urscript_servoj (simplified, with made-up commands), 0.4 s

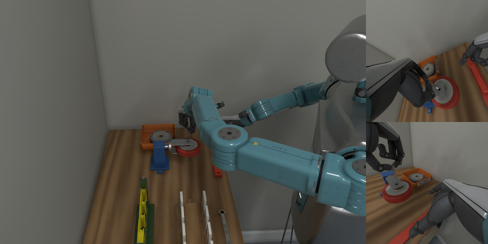R joints 28 56 -45 133 13 -75 116, 459 -215 970, 35 48 -80, 77 -64 -4, 72, tips 15 -12 123, 15 106 123, 6 43 74. L joints 91 -8 -89 57 70 -56 28, 559 -148 1038, 0 0 -100, -74 67 0, 2, tips 18 -34 106, 18 -58 107, 7 -45 63. Torso joints 358. Base. Camera 245 847 1745, 27 -80 -54, -95 -32 0
right: servoj([0.4936, 0.9827, -0.7936, 2.3265, 0.2345, -1.3069, 2.0161])
right: rq_move(64)
right: set_thumb([0.015, -0.012, 0.123])
right: set_index([0.015, 0.106, 0.123])
right: set_middle([0.006, 0.043, 0.074])
left: servoj([1.5937, -0.1324, -1.5483, 0.9919, 1.2208, -0.9728, 0.4812])
left: rq_move(249)
left: set_thumb([0.018, -0.034, 0.106])
left: set_index([0.018, -0.058, 0.107])
left: set_middle([0.007, -0.045, 0.063])
set_torso([0.358])
set_base([0.000, 0.000, 0.0000])

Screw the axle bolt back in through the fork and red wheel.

right: set_index([0.016, 0.106, 0.124])
left: servoj([1.5923, -0.1363, -1.5616, 1.0004, 1.1989, -0.9727, 0.4981])
left: rq_move(255)
left: set_thumb([0.019, -0.038, 0.104])
left: set_index([0.019, -0.052, 0.105])
set_base([0.000, 0.000, -0.0003])
